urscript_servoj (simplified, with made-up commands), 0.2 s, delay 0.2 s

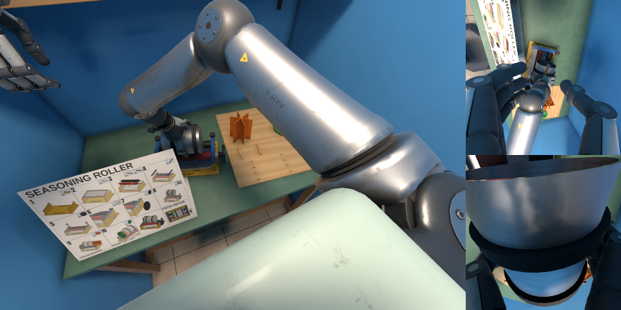R joints 110 -8 -138 74 -61 15 -167, 642 -70 973, 25 -29 -92, 87 -34 34, 112, tips 0 -66 145, 23 63 147, 0 63 147, -23 63 147. L joints 151 21 -124 89 -75 44 -39, 566 151 1357, 25 -4 -97, 95 -17 25, 46, tips 0 33 145, 23 -31 147, 0 -31 147, -23 -31 147. Torso joints 802. Base. Head -27 54. Camera 122 -32 1519, 53 -27 -81, -45 -89 0
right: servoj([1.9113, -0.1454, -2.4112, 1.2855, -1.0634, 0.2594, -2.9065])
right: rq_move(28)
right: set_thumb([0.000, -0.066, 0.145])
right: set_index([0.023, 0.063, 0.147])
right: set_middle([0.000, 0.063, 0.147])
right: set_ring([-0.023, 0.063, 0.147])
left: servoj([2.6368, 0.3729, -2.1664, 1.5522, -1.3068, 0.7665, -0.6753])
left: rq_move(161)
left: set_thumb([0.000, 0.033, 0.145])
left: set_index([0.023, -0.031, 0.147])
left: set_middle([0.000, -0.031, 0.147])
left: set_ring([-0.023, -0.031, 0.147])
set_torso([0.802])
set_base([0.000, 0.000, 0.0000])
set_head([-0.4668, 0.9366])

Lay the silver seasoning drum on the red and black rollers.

right: servoj([1.9089, -0.1479, -2.4125, 1.2817, -1.0639, 0.2611, -2.9067])
right: rq_move(0)
right: set_thumb([0.000, -0.075, 0.145])
right: set_index([0.023, 0.072, 0.146])
right: set_middle([0.000, 0.072, 0.146])
right: set_ring([-0.023, 0.072, 0.147])
left: set_thumb([0.000, 0.034, 0.145])
left: set_index([0.023, -0.032, 0.147])
left: set_middle([0.000, -0.032, 0.146])
